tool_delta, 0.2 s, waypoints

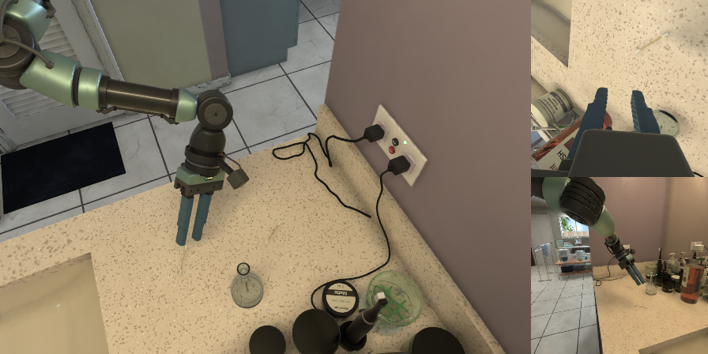R -151 644 294, -25 78 -58, 64 58 51, 26. Camera 762, -1 83 55, 100 1 0

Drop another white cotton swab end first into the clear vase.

R508502505496500518500
